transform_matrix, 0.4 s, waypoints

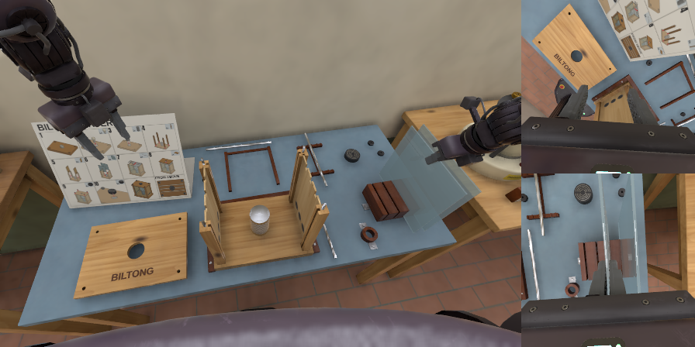R 503 -505 242, 34 3 -94, 11 -99 1, 4. L 496 290 374, 0 0 -100, 82 -57 0, 59. Base. Head -4 54. Camera 128 -6 743, 58 -4 -81, -7 -100 0
right matrix: 0.933 0.108 0.343 0.503 0.104 -0.994 0.028 -0.505 0.344 0.010 -0.939 0.242; gripper: 0.004
left matrix: 0.569 0.822 0.001 0.496 0.822 -0.569 0.000 0.290 0.001 0.001 -1.000 0.374; gripper: 0.059
base: 0.000 0.000 0.000
head: -0.068 0.942

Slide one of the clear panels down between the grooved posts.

right matrix: 0.933 0.116 0.341 0.504 0.112 -0.993 0.032 -0.502 0.342 0.009 -0.940 0.296; gripper: 0.000
